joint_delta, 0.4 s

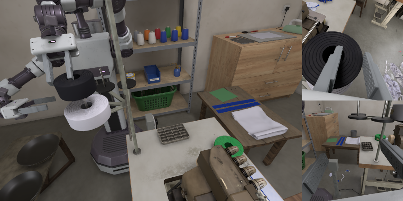R joints 48 57 -29 103 -57 53 -139, 458 -155 266, -10 99 -7, 96 11 27, 104. L joints 142 0 -115 80 -70 1 -5, 663 17 445, 81 10 -57, 12 -99 0, 38. Torso joints 606. Camera 1061 187 625, -80 13 -59, 21 98 -6

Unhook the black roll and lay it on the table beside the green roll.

R499500501501500500501500 L508505505519492497512479
